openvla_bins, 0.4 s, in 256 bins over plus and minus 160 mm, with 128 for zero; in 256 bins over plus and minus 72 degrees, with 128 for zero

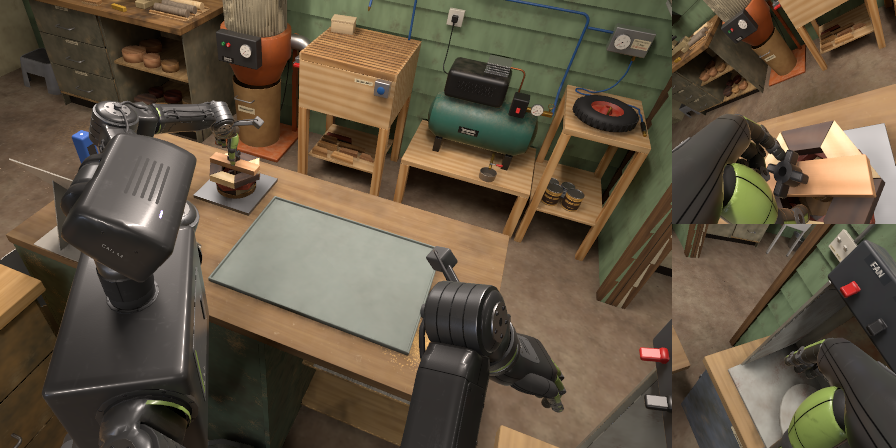R 211 216 620, -7 74 67, 98 -7 19, 96, tips 15 -12 123, 21 106 124, 4 106 125, -13 107 122, -28 104 102. L -317 -212 1461, -7 74 67, 8 68 -73, 33, tips 15 -15 124, 15 -81 125, 6 -45 70, -10 -40 63, -22 -40 56. Base. Camera 991, 7 -74 -67

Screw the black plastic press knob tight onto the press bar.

128 128 128 128 128 128 255 128 128 128 128 128 128 128 128 128 128 128 128 128 128 128 149 141 116 128 123 124 86 128 128 128 128 128 128 128 129 129 128 128 130 128 128 130 128 128 128
